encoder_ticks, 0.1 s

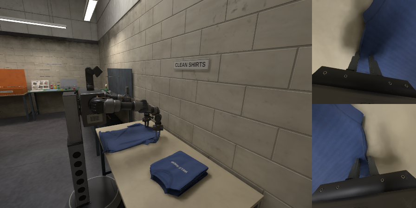R joints 85 0 -131 40 -57 26 -100, 658 -159 14, 0 0 -100, 87 -50 0, 23. L joints 83 -8 -140 28 -54 37 -111, 673 135 14, 0 0 -100, -95 -30 0, 28. Torso joints 758. Base. Camera -84 -1366 722, 49 84 -24, 86 -50 2
3015,2045,563,2504,1394,2348,910,23,2987,1955,451,2361,1428,2474,786,28,758,0,0,2048

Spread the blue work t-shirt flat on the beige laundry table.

3010,2041,556,2494,1398,2352,906,18,2982,1950,437,2348,1435,2487,789,15,758,0,0,2048
